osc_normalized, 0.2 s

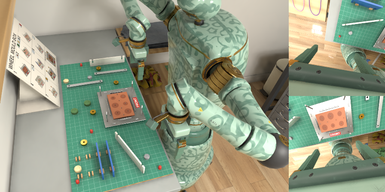R 351 -6 220, -1 0 -100, 0 -100 0, 110. L 344 379 220, -1 0 -100, 0 -100 0, 110. Base. Camera 598 775 867, -25 -67 -70, -95 29 6

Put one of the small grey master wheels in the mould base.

[-0.004, 0.001, -0.109, 0.000, 0.000, 0.000, -1.00, 0.003, -0.001, -0.112, 0.000, 0.000, 0.000, -1.00, 0.000, 0.000, 0.000]
